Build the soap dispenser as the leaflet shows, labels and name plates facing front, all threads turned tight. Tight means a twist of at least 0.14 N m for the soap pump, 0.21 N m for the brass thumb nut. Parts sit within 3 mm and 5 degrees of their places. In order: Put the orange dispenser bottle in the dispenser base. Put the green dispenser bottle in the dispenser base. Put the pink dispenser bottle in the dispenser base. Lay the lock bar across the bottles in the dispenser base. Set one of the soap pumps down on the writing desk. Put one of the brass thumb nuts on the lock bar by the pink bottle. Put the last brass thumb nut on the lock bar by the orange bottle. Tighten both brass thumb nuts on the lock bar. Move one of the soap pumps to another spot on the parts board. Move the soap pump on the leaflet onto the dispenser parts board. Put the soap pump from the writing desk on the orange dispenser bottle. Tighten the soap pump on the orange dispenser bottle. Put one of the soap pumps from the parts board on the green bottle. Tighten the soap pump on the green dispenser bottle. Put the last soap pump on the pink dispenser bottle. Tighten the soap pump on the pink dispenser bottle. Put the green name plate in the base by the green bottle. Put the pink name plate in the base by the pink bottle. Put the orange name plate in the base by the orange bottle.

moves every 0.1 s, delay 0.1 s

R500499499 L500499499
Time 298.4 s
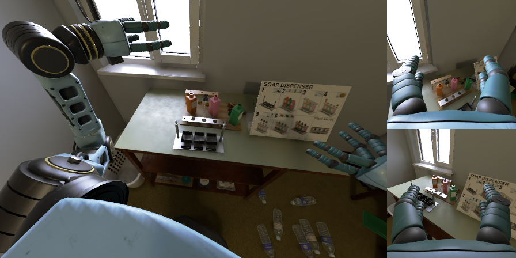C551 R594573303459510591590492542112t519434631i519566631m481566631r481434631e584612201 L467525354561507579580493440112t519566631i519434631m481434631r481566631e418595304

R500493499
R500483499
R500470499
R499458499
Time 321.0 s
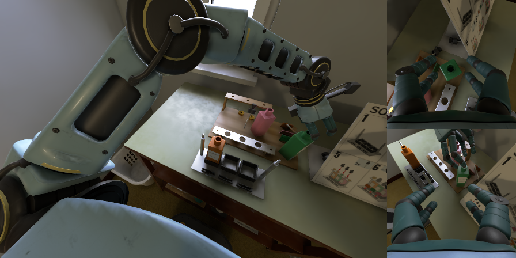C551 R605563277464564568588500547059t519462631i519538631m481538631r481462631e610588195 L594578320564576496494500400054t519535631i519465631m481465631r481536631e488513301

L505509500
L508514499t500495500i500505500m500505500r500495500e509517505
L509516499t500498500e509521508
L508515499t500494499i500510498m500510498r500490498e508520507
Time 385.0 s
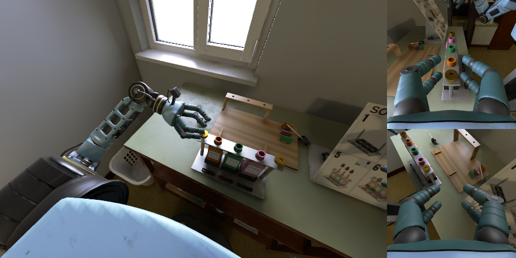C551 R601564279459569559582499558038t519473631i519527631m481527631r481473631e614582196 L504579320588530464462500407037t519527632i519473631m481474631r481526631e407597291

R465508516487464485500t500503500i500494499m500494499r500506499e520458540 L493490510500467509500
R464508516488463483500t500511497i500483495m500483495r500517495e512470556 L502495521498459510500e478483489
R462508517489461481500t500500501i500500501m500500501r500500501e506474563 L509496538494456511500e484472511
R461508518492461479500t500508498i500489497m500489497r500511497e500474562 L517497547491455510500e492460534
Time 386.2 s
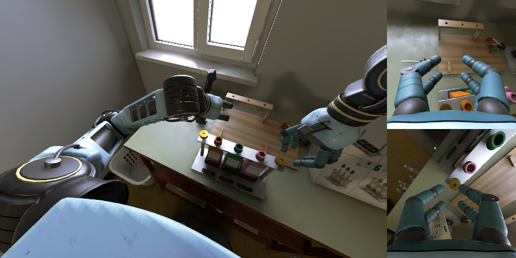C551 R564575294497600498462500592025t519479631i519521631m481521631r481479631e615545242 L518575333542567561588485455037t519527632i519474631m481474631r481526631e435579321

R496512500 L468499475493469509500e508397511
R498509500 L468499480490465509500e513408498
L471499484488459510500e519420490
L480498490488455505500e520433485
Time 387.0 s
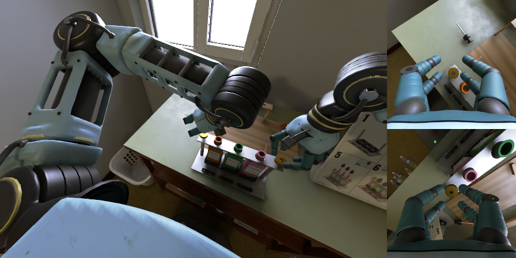C551 R562580295500600500456500590025t519479631i519521631m481521631r481479631e614544243 L504575319477583550586494550037t519527632i519474631m481474631r481526631e447522323

L502498500494453485500
L502498500495454484500e494491494
L501498501495454485500
L501499501495454485500
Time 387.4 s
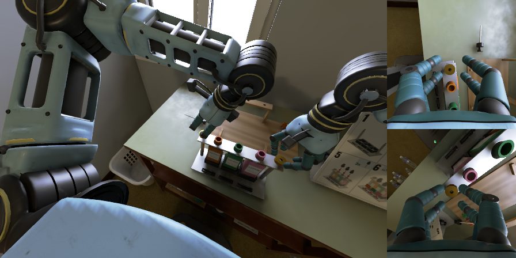C551 R562580295500600500456500590025t519479631i519521631m481521631r481479631e614544243 L505574319469591528542487590037t519527632i519474631m481474631r481526631e447513318

L501499500495454485500
L501499499495454485500
L500499499495454485500
L500499499497454485500e476503499
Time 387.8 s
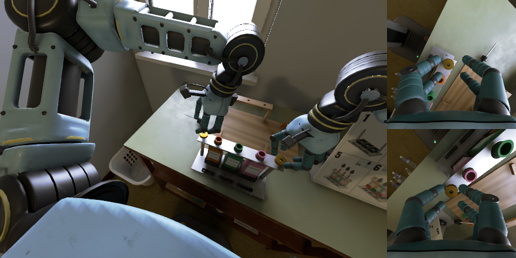C551 R562580295500600500456500590025t519479631i519521631m481521631r481479631e614544243 L506574319477597506483490598037t519527632i519474631m481474631r481526631e442514318

L500500499499454486500
L501501498502457488500
L501503498504462491500
L501509498504474494500
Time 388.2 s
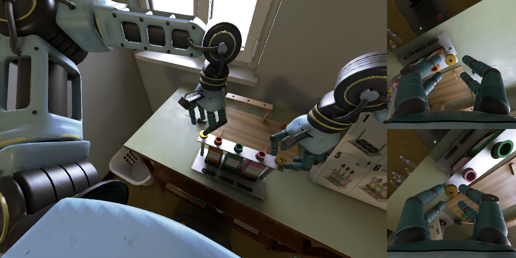C551 R562580295500600500456500590025t519479631i519521631m481521631r481479631e614544243 L506575318495600496432499573037t519527632i519474631m481474631r481526631e433515317

L500516499
L500515499501496499500
L499509499
hold
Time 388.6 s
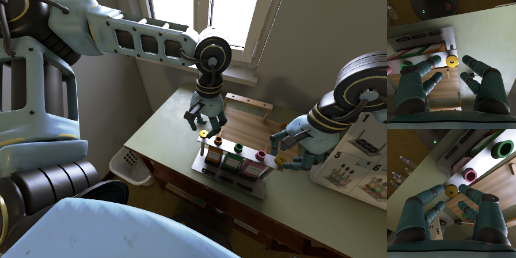C551 R562580295500600500456500590025t519479631i519521631m481521631r481479631e614544243 L507579318500600499417500556037t519527632i519474631m481474631r481526631e431516317

hold
hold
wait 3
R500500498
hold
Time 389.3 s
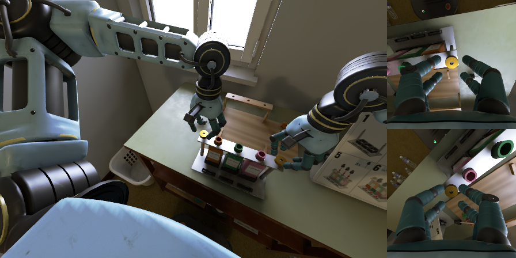C551 R562580295500600500456500590025t519479631i519521631m481521631r481479631e614544243 L507580318500600500417500556037t519527632i519474631m481474631r481526631e431516317

hold
R500499499
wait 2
R500506500 L500506499t500494500i500505500m500505500r500495500e503499500
R500513500 L500513499
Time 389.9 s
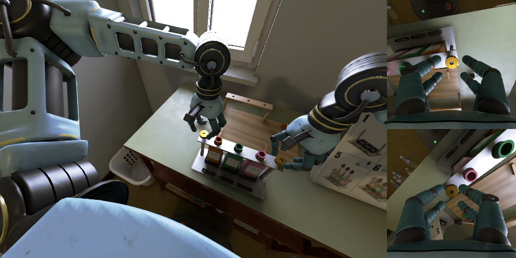C551 R562580295500600500456500590025t519479631i519521631m481521631r481479631e614544243 L507580318500600500417500556037t519527632i519474631m481474631r481526631e431516317

R500518500 L500517499t500498499i500503499m500502499r500498499
R499517499 L499516499t500495498i500508498m500508498r500492498
R499510499 L499511499t500499500i500501500m500501500r500499500
R499504499 L499505499
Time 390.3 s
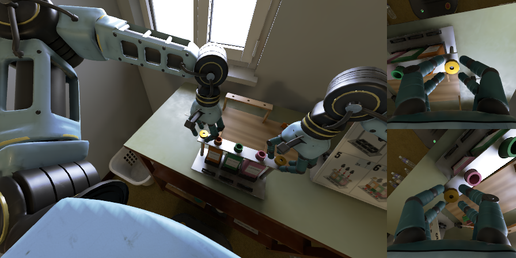C551 R562586295500600500456500590025t519479631i519521631m481521631r481479631e615547242 L507586318500600500417500556024t519521630i519480630m481480630r481520630e431517318

Li500498501
hold
R500500499
Rt500505500i500495500m500495500r500505500 Lt500495500i500505500m500504500r500496500
hold
Rt500505500i500494500m500494500r500506500 Lt500494500i500505500m500504500r500496500
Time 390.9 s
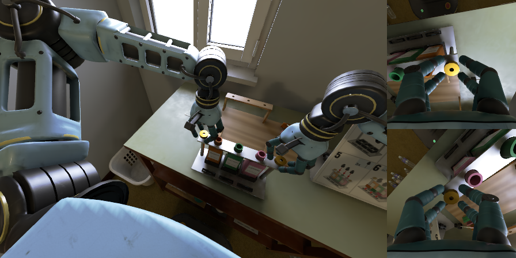C551 R562587295500600500456500590023t519480631i519520631m481520631r481480631e615547242 L507587318500600500417500556024t519520631i519480631m481480631r481520631e432517318

Rt500505500i500494500m500494500r500506500 Lt500494500i500505500m500504500r500496500
Rt500505500i500495500m500495500r500505500 Lt500494500i500505500m500504500r500496500
Rt500505500i500494500m500494500r500506500 Lt500494500i500505500m500504500r500496500
Rt500505500i500494500m500494500r500506500 Lt500494500i500505500m500504500r500496500
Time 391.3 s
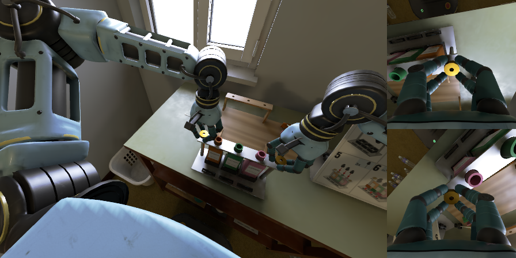C551 R562587295500600500456500590010t519487631i519513631m481513631r481487631e615547242 L507587318500600500417500556010t519512631i519486631m481485631r481515631e432517318

Rt500505500i500494500m500494500r500506500 Lt500494500i500505500m500504500r500496500
Rt500505500i500494500m500494500r500506500 Lt500500499i500505500m500504500r500501500
Rt500502499i500496499m500497499r500503499 Lt500501499i500506500m500504500r500501500
Rt500506497i500491496m500491496r500509496 Lt500496499i500503499m500502499r500497499
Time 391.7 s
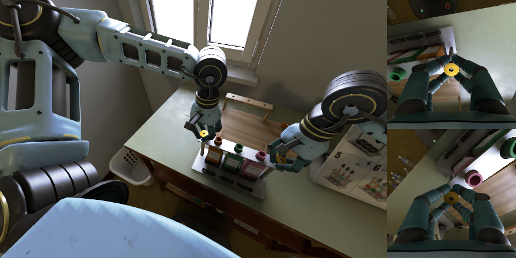C551 R562587295500600500456500590002t519491632i519509632m481508632r481491632e615547242 L507587318500600500417500556001t519508632i519490632m481488631r481513631e432517318

Rt500509496i500485493m500486493r500514493 Lt500492498i500506497m500506498r500491497
Rt500511496i500483492m500484493r500516493 Lt500489496i500509494m500510495r500486494
Rm500486493 Lt500490495i500511494m500512494r500486494
R500499499500504500500i500486493 L500499499500504500500i500512494r500488495
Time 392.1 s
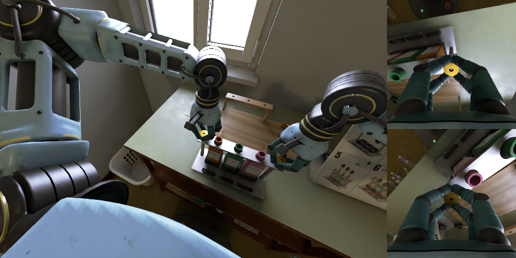C551 R562587295500600500456500590000t519494630i519506631m481505631r481494631e615547242 L507587318500600500417500556000t519506631i519493631m481490631r481511630e432517318

R500499499500522500500 L500499499500522500500t499492496i500510495m500509496r500492497
R500499499500543500500i500486493 L500499499500542500500i500512495m500510496r500492497
R500499499500558500500 L500499499500557500500t499492496r500491496
R500499499500563500500 L500499499500562500500e501509505
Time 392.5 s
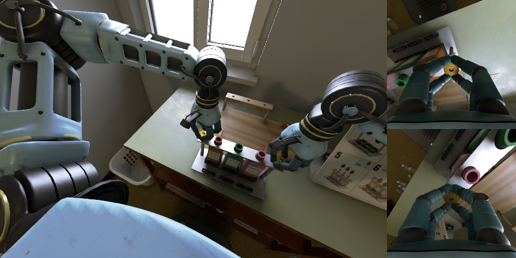C551 R562587295500600500478500598000t520495631i519506631m481505631r481495631e615547242 L507587318500600499432500574000t519505630i519493630m481493629r481508629e431519319

R500499499500565500500 L500499499501564500500
R500499499501565500500e500492498 L500499499501564500500
R499499499501565499500 L500499499500564500500
R499499499500564500500 L500499499500563500500e500509504
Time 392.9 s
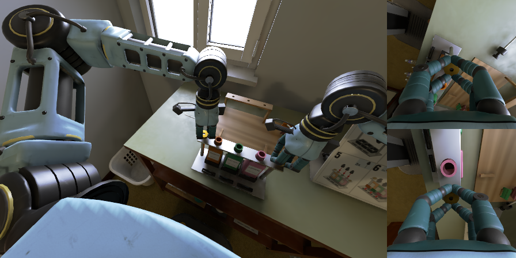C551 R562587295500600500554500584000t520495631i519506631m481505631r481495631e615546242 L507587318500600500504500600000t519505630i519493631m481493629r481507629e431522321

R499499500500564500500 L500499499500563500500
R500499500500564500500 L500499498500564500500
R499499500500565500500 L500499499500564500500
R499499500500565500500 L500499499500564500500e500507503
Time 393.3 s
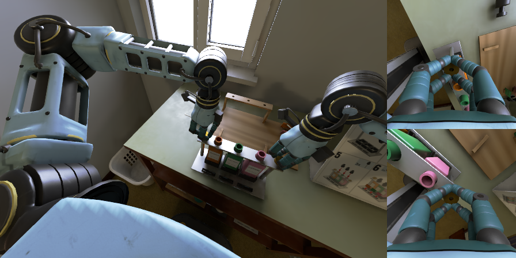C551 R562587295500600500598500520000t520495631i519506631m481505631r481495631e615544241 L507587318499600500574500567000t519505630i519493631m481493629r481507629e431526322

R500499500501565500500 L500499499500564500500
R500499500501564499500 L500499498500564500500
R500499500500564499500 L500499498500563500500
R500499500500564500500 L500499499500563500500e499506502
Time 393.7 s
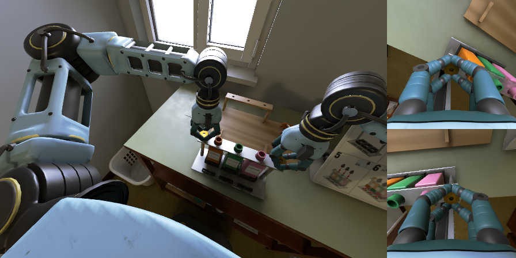C551 R562587295500600500582500443000t520495630i519506631m481505631r481495631e615543241 L507587318500600500600500494000t519505630i519493631m481493629r481507629e431529323

R500499500500565500500 L500499499500564500500
R500499500500565500500e499494500 L500499498500564500500
R500499500500565500500 L500499499500564500500
R500499500500564500500 L499499499499564500500
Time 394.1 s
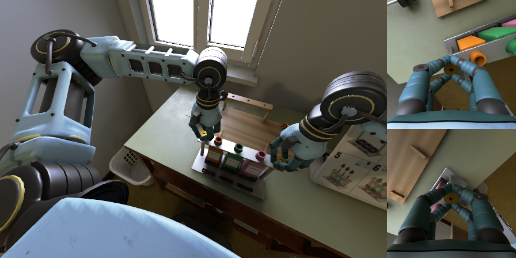C551 R562587295500600500516500401000t520496630i519506631m481505631r481496631e615542241 L507587318500600501566501425000t519505630i519493631m481493630r481507629e431531324

R500499500500564500500 L500499499499564500500e500507502
R500499500500564500500 L500499499500563500500
R500499499500565499500e499492499 L500499499500563500500
R500499499500565499500 L500499499500563500500
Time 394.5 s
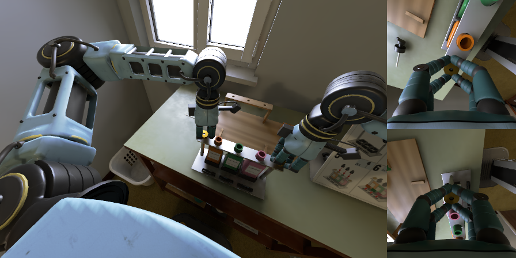C551 R562587295500600500440500420000t520496630i519506631m481505631r481496631e615540240 L507587318500600500493500400000t519505630i519493631m481493630r481507629e431534325

R500499499500565500500 L500499499500564500500e501504501
R500499499500564500500 L500499498500564500500
R500499499500564500500 L500499498500564500500
R500499499500561500500 L500499499500560500500
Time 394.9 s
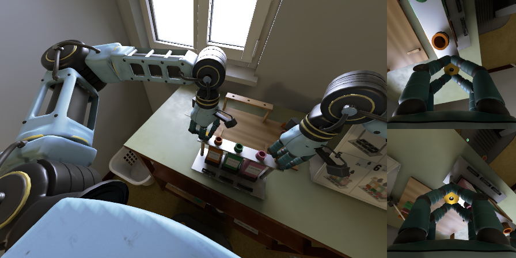C551 R562587295500600500401500488000t520495630i519506631m481505631r481496631e615537240 L507587318501600500424500435000t519505630i519493631m481493629r481507629e431536325

R500499499500542500500 L500499499500542500500
R500499499500521500500
hold
Lt499494498i500508496m500504498r500496498
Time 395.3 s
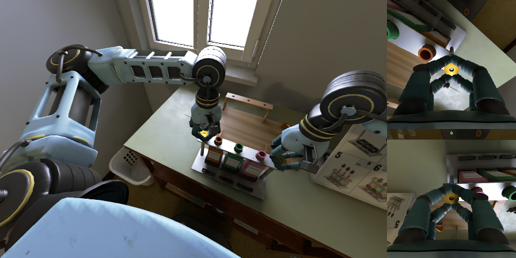C551 R562587295500600500410500543000t520495630i519506631m481505631r481496631e615536240 L507587318501600499401500486000t519505630i519493631m481494629r481507629e431538326

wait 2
Lr500495498
L500499498
L500498498
hold
Lt499493497i500510495m500506497r500493497
Li500511495m500507497r500492497
Lt499492496i500512494m500509496r500491496
hold
Rt499505497i500488494m500489495r500510494 Lt499493497i500510495m500507497r500493497
Rt499498499i500497497m500498498r500501497 Lt499501499i500503498m500500499r500499499
Rt499491501i500507500m500508500r500491500 Lt499509500i500494500m500493501r500507501
Rt499489501i500511500m500512500r500488500 Lt499512501i500491501m500490502r500509502
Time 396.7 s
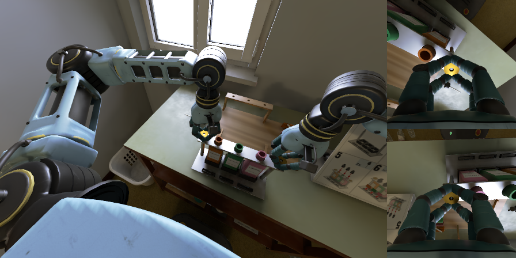C551 R562587295500600500410500544000t520494630i519506631m481505631r481495631e615536239 L507587318500600499401500486000t519505631i519492631m481493630r481508629e431538326

Rt499489501i500511501m500512501r500488501 Lt500512501i500490501m500490502r500510502
Ri500510500m500509500r500491500 Lm500491501r500509501
Rt500498500i500504500m500503500r500497500 Lt500502500i500497500m500497500
Ri500501500 Lr500501500
